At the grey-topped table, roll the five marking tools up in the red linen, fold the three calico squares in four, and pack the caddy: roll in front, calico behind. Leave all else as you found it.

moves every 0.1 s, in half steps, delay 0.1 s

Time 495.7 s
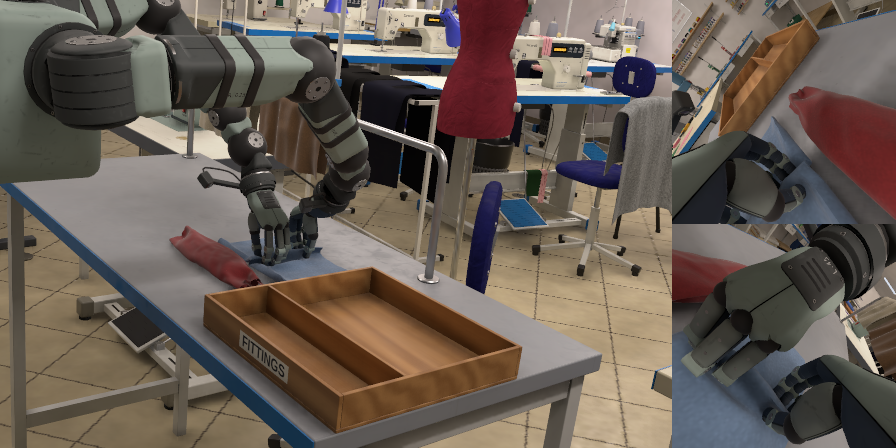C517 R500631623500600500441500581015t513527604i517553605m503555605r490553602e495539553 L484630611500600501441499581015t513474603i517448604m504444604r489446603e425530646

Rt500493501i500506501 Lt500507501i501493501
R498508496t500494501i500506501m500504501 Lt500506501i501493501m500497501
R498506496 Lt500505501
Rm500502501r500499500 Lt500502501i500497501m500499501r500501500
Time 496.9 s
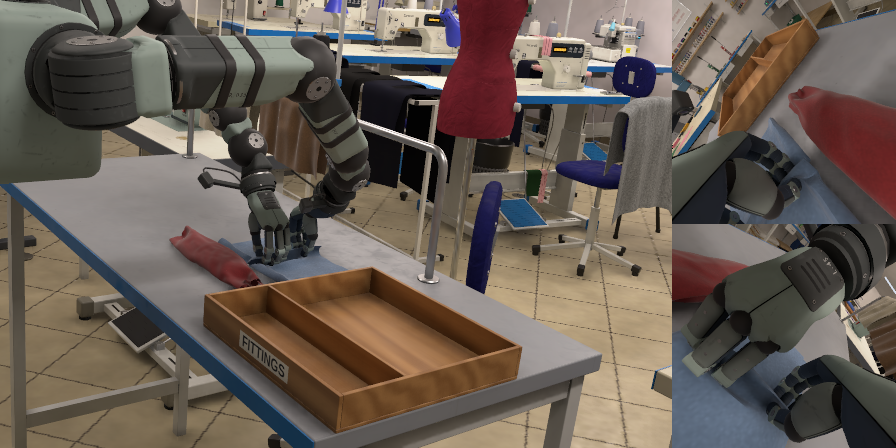C517 R500632623500600500441500581005t514535601i517551604m503553604r490552602e495539553 L484630611500600501441499581006t514466601i518449603m504447603r489448603e425530646

Rt500500501i500498500r500498500 L496508500r500501500
Rt500497502i500500501r500498500 Lt500499500i500502500r500502500
Rt500496502m500500501r500498500 Lt500502501i500500501
R500508496i500501501 Lt499503501i500499501r500502500
Rt500496501r500501500 Lt499505502i500498501m500499501r500500499
Rt499495501i500502501r500503500 Lt499508503i500496502r500497500
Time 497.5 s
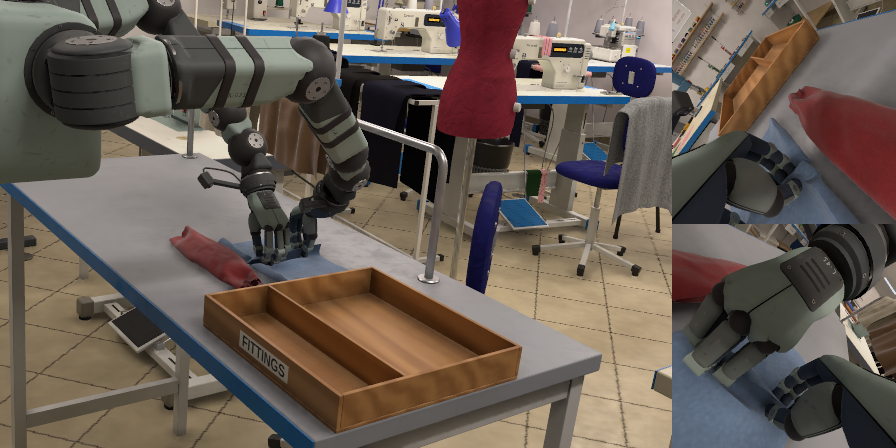C517 R500632623500600500441500581007t513531603i517550604m504552604r490549602e495539553 L484630611500600501441499581006t513468602i518450604m504448604r489450602e425530646

R501508494t499494502i500503501m500501501r500504500 Lt500503501i500497501m500498501r500499500
Lt500496499i500501500m500500501r500502500
R500508496t499495501i500504501 Lt501492498i500503499m500502500
Rt500497501i500502501m500500501r500499500 L496508502
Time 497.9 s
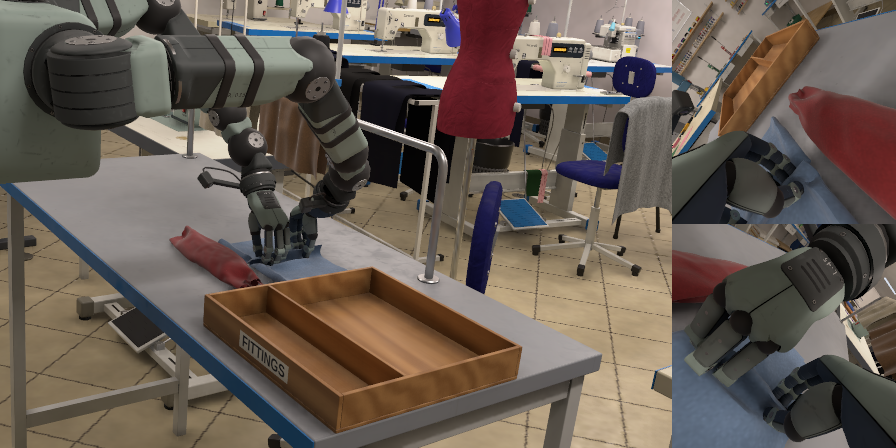C517 R500631623500600500441500581010t513529604i517551605m504552605r490553602e495539553 L484630611500600501441499581005t513467603i517450604m504448604r489450602e425530646

R500506496r500499500 Lt501493498i500503500m500502500
Rt500499501i500501501m500499501r500498500 Lt500493497i500504499m500502500r500501500
Rt500501500i500499500m500499500r500496500 L496508500
Rt500507498i500496499m500498499r500494500 Lm500502500r500502500
Rt501513496i500493498m500496499 Lt500494498
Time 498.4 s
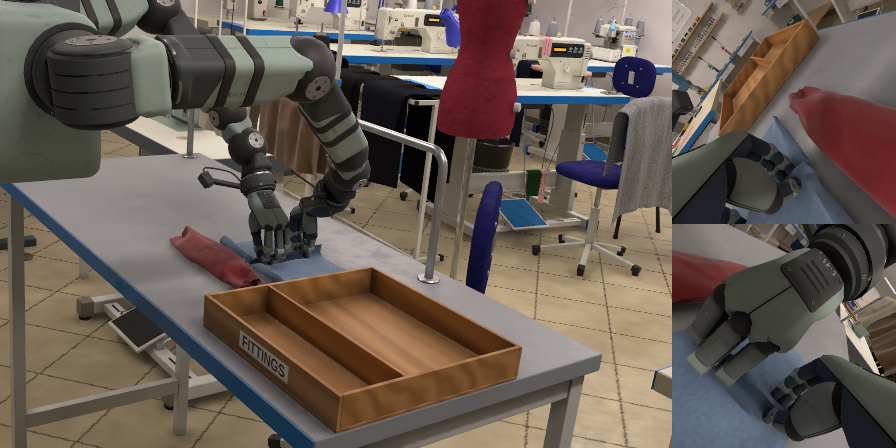C517 R500631623500600500441500581010t513528604i517550605m504551605r490550602e495539553 L484630611500600501441499581001t514465602i518451604m504450604r489451602e425530646

hold
Rt501509497i500495498r500498500
Rt501509497i500494498m500497499 Lt500493498i500504499
R500508496r500498500
Rt501509497 Lm500502500
R498506496 Li500505499r500501500
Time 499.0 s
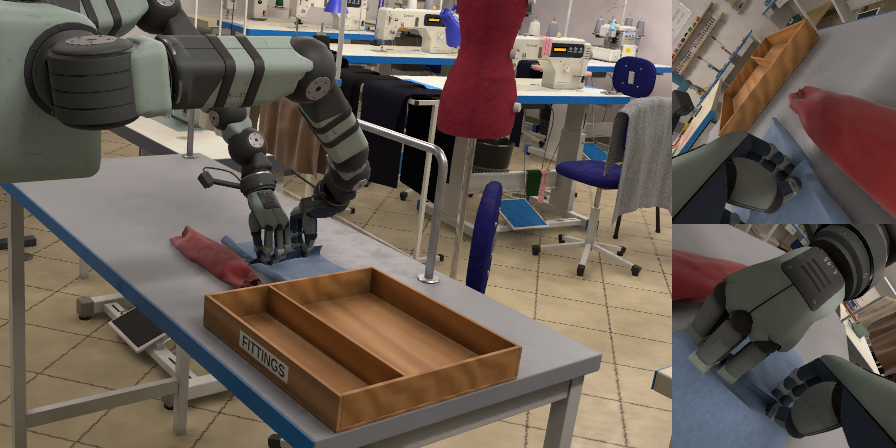C517 R500631623500600500441500581002t513534603i518547604m503549604r490545603e495539553 L484630612500600501441499581001t514464602i518451604m504451604r489453602e425530646

L496508500
Lt500493497
Rt501510496 Lt500492497i499505498m500502499r500502500
R498508496
hold
L496506500
R500506496
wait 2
R498502496 L496502500
R498496496 L496496500
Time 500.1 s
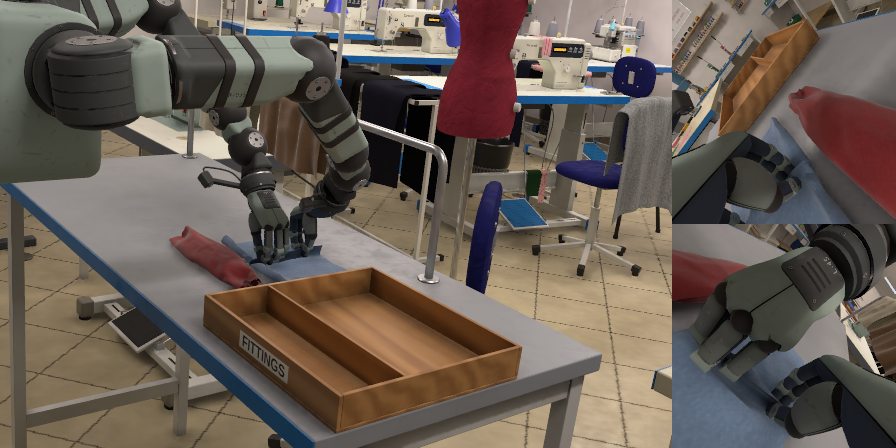C517 R500631623500600500441500581001t513534603i518547604m503549604r490545603e495539553 L484630612500600501441499581000t514464602i517451604m504451604r489454603e425530646

R500486496t501509497 L496484500
R498474496 L496474498
R496466498 L496466498500502500500
R496460500500498498500m500497499 L494460499
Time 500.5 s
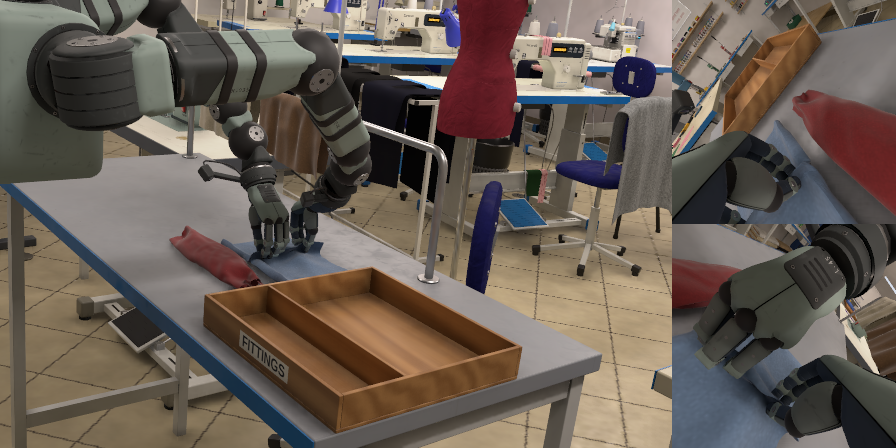C517 R500627622500600499441501581001t513535603i518548605m503549604r490545603e495534552 L483625612499600501441499581000t514464602i517451604m504451604r489454603e424526646

R496460502500498500500 L494458503
R494460503i499493498r500499500 L494460503500500502500
R495460506502500502500 L495462506502500502500
R494460503 L496462504
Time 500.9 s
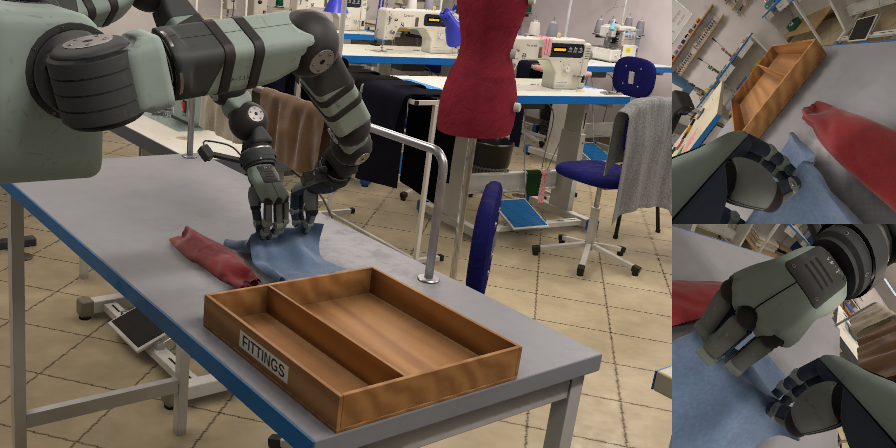C517 R499619623500600500441500581001t513535603i517548605m503548605r490545603e495529551 L482617613498600501441498581000t514464602i517451604m504451604r489454603e421519646

R494458503502500500500t501510496m500497499r500499499 L493460505502500502500
R493460505504500500500 L491460505502500502500
R491460505 L491460507
R491460505502500502500r500499500 L493460507504500502500
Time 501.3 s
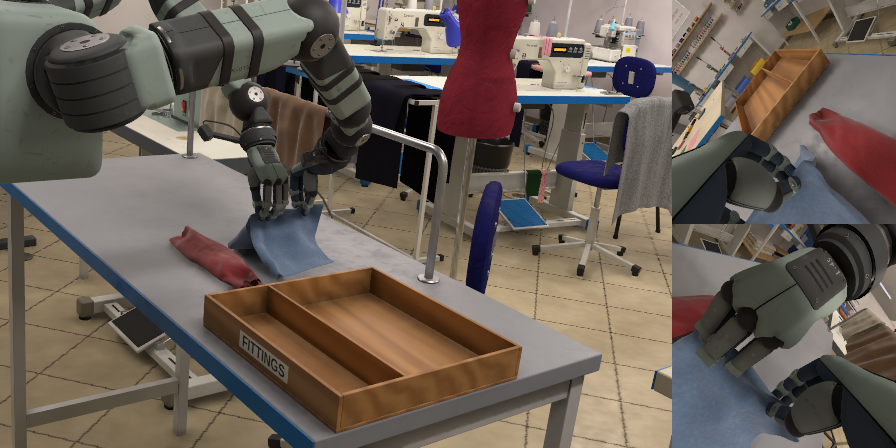C517 R498610625499600502441498581001t513534603i517547605m503548605r490544602e494523549 L481608614497600503441496581000t514464602i517451604m504451604r489454603e417513646

R491460507502500502500 L493462507
R491460507504500502500 L491462507504500502500
R491462509504500502500 L491462509504500502500
R489464509504500502500 L491462511504500502500
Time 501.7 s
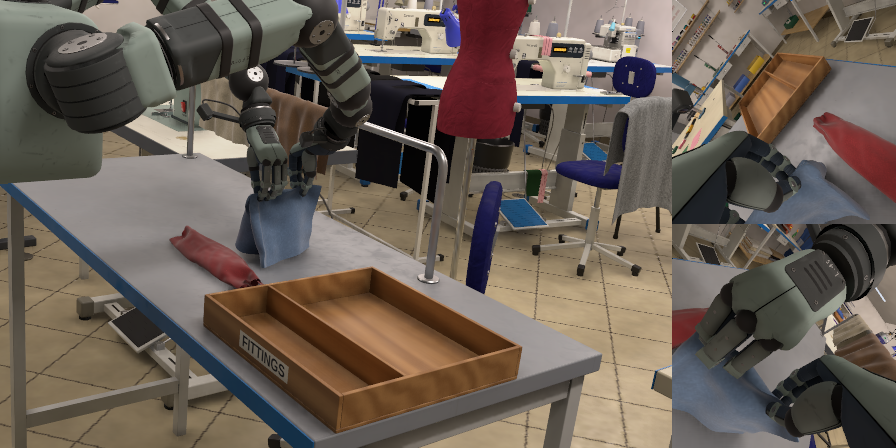C517 R497602627497600504441495581001t513534603i517548605m503548605r489544602e493519548 L480600616496600505441493581000t514464602i517451604m504451604r489454603e414506644

R489468509504500502500 L491468509504500502500
R491472507504500502500 L491474507
R496478504 L493480505502500502500
R496484502 L496484504502500502500
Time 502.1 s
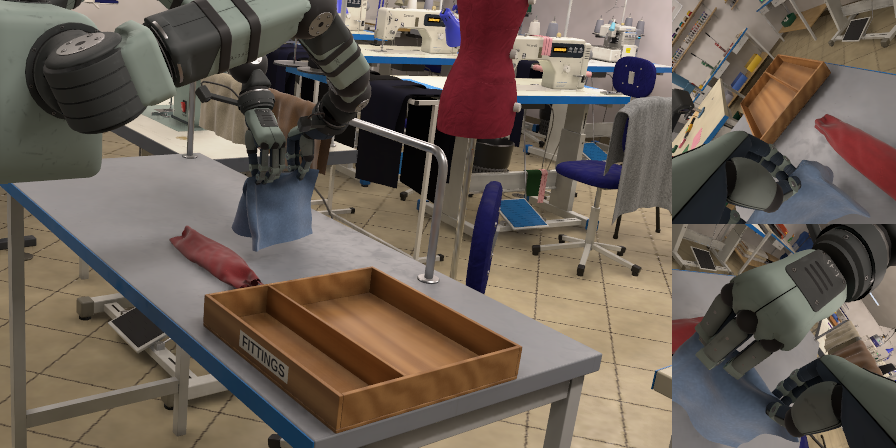C517 R495596629496600506441493580001t513534603i517548605m503548605r489544602e493516547 L478594618494600507441491581000t514464602i517451604m504451604r489455603e411502644

hold
hold
hold
hold
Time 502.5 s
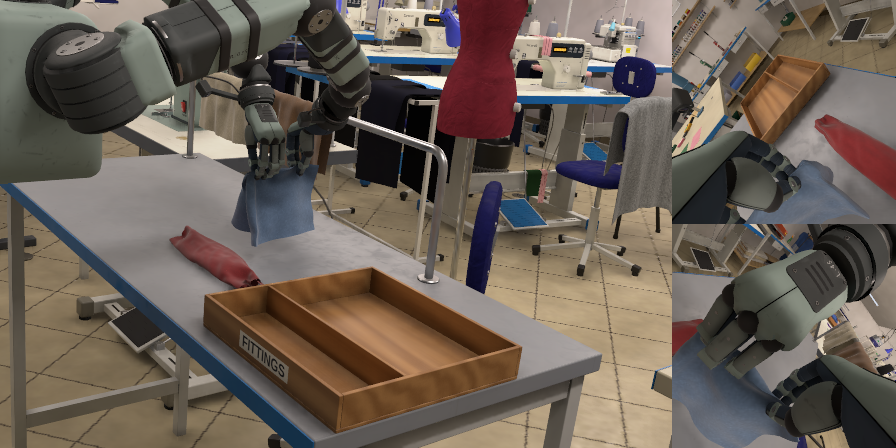C517 R495595629496600506441493580001t513534603i517548605m503548605r489544602e492516547 L478593619494600508442490581000t514464602i517451604m504451604r489455603e411502643

hold
hold
hold
hold
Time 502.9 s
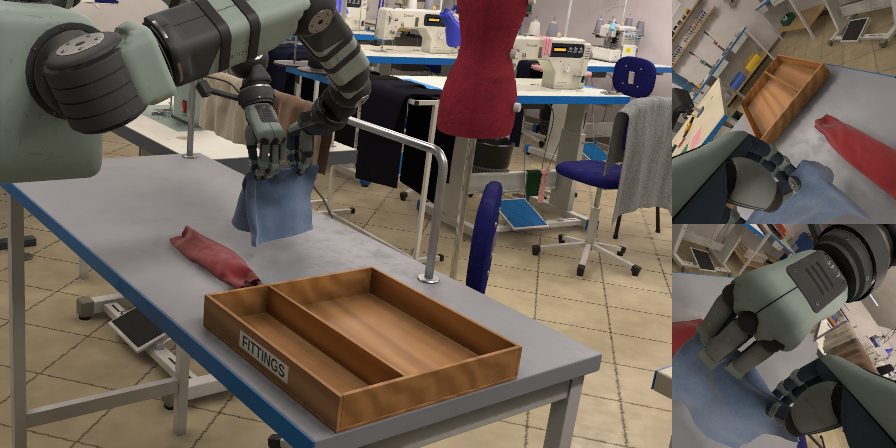C517 R495595629496600506441493580001t513534603i517548605m503548605r489544602e492516547 L478593619494600508442490581000t514464602i517451604m504451604r489455603e411502643

hold
hold
hold
hold
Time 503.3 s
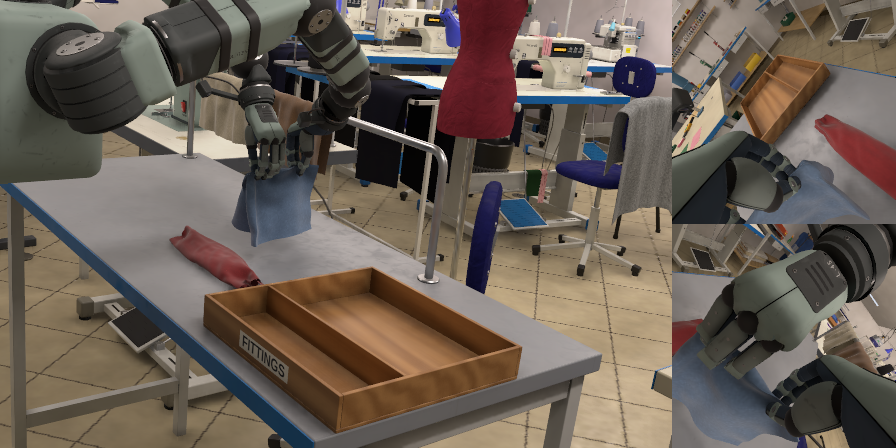C517 R495595629496600506441493580001t513534603i517548605m503548605r489544602e492516547 L478593619494600508442490581000t514464602i517451604m504451604r489455603e411502643

hold
hold
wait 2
R498502498504500502500 L498502500504500500500
R498504500507500507500 L498506500506500503500
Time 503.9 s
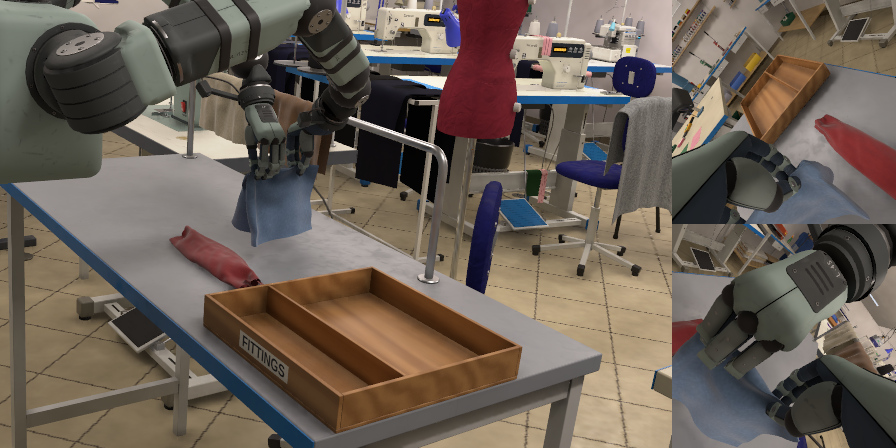C517 R495595629496600506441492580001t513534603i517548605m503548605r489544602e493516547 L478593619494599508442490580000t514464602i517451604m504451604r489455603e411501643

R498510500511500509500 L498510498509500507500e517504490
R500514500513500509500 L498512498513500509500
R500514498513500509500 L498514498515500510500
R500514496515500510500 L500514496515500510500
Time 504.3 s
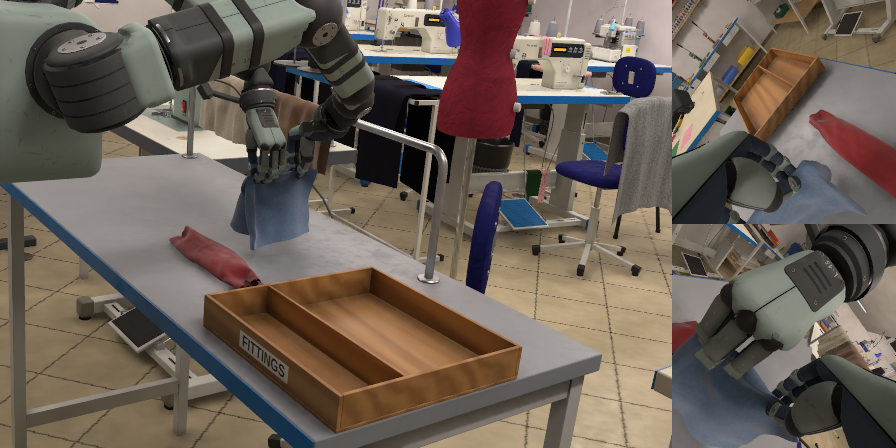C517 R495598630489598514442482579001t513535603i517548605m503548605r489544602e496522545 L478596619489598516442481579000t514464602i517451604m504451604r489455603e415501639

R501518494515500510500 L501518494513500509500
R503520492513500509500 L503520490511500507500
R507522487509500507500 L507522487509500507500
R512522481507500507500 L510522481508500505500
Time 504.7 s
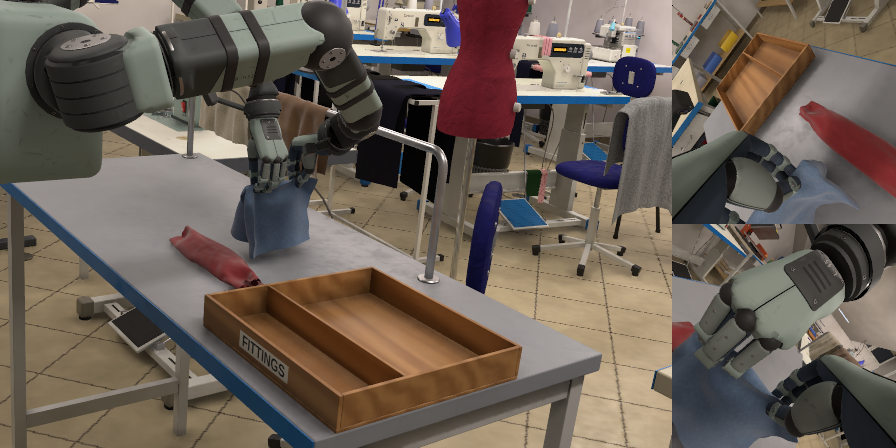C517 R495602629482595524444470577001t513535603i517548605m503548605r489544602e500528541 L479600618482595525444470577000t514464602i517451604m504451604r489455603e421502633

R512520479506500505500 L512520479506500503500
R512518479 L512518479504500502500
R512516477 L512514477
R514514477 L512514477
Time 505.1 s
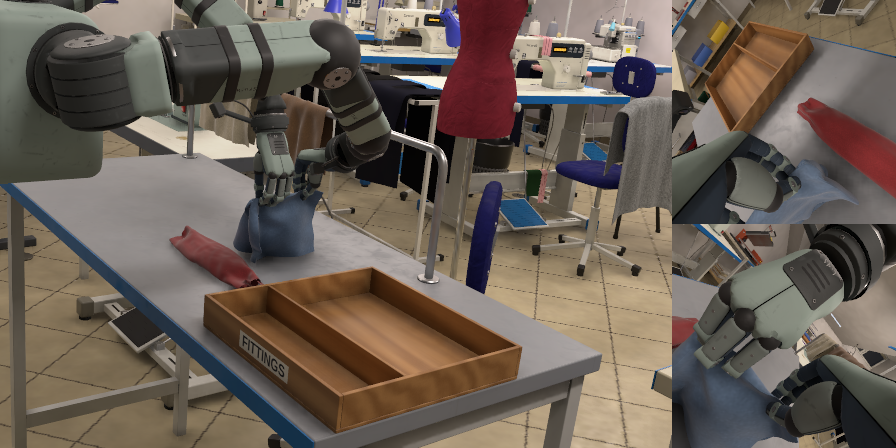C517 R498606625480594527444466576001t513535603i517548605m503548605r489544602e502532538 L482604614480594528445465576000t514464602i517451604m504451604r489455603e426505629

R514512477 L514514477
R514514477 L512514475
R514514477 L512514475
R514516477 L512514479
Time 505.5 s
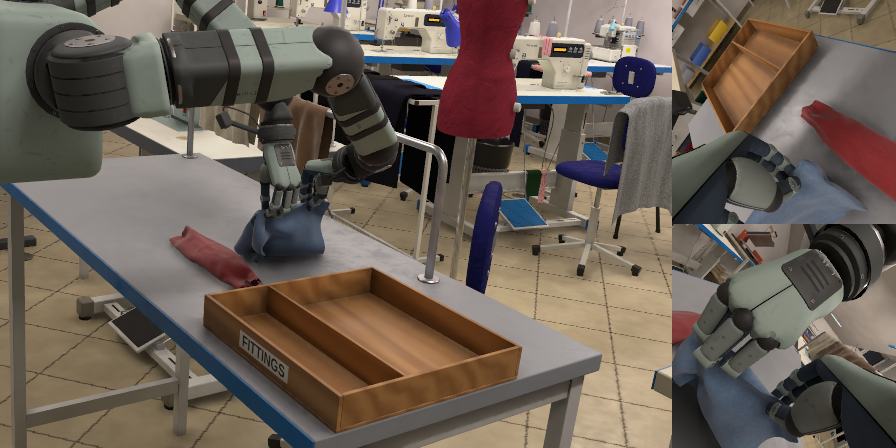C517 R502610620480594527444466576001t513535603i517548605m503548605r489544602e504534536 L485607609480594528445465576000t514464602i517451604m504451604r489454603e430508626

R512516479 L512516479
R512518481 L512518479
R512520481 L510520481
R512520481 L510520481
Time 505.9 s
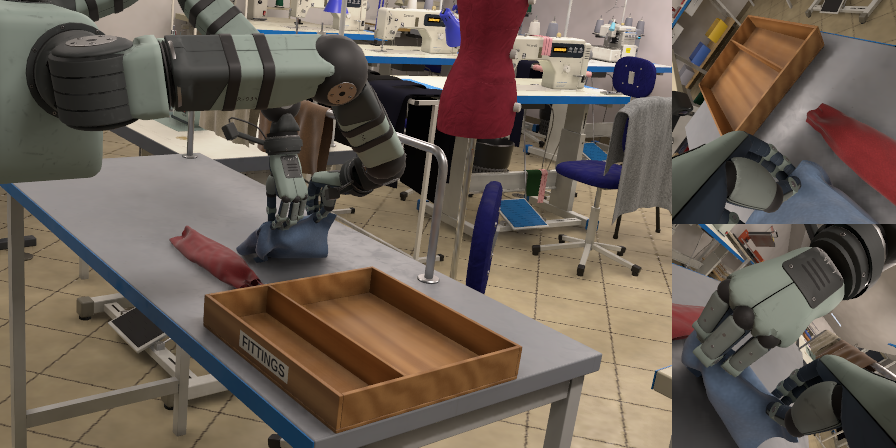C517 R505614616480594527444466576001t513535603i517548605m503548605r489544602e505537533 L488611605480594528445465576000t514464602i517451604m504451604r489454603e434512623

R512520481 L510520481
R510520481 L510522481
R510520483 L510520483
R510520483 L508520483
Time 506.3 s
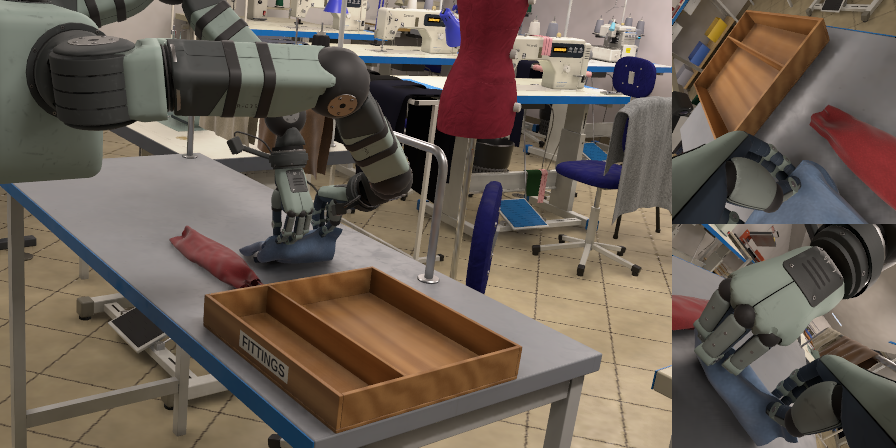C517 R508618612480594527444466576001t513535603i517548605m503548605r489544602e506541532 L491616601480594528445465576000t514464602i517451604m504451604r489454603e437517620

R510520483 L510520483
R510520483 L510522483
R510522483498500498500 L508522483496500498500
R510520485496502498500 L508520485494500495500
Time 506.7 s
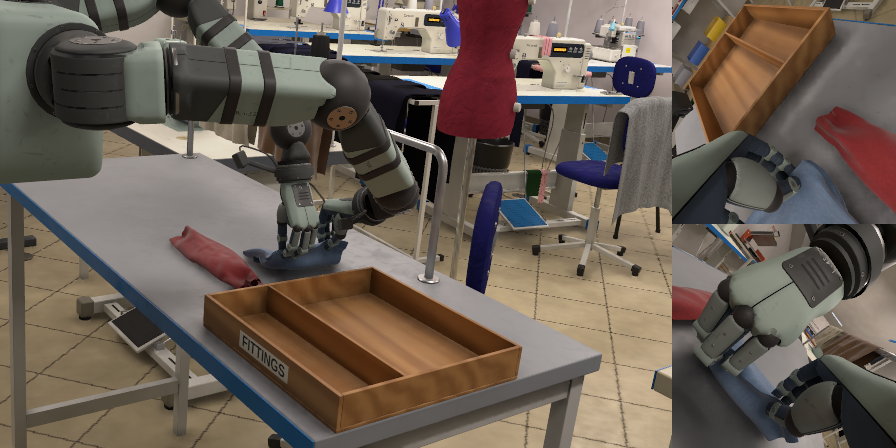C517 R511623608480594527444466576001t513535603i517548605m503548605r489544602e506544530 L494621597480594528445465576000t514464602i517451604m504451604r489454603e440522618

R507518487494502495500 L507518487494500495500
R505516488494500495500 L505516488496500496500
R503514490 L503514490496500498500
R503512492496500498500 L503512492496500498500
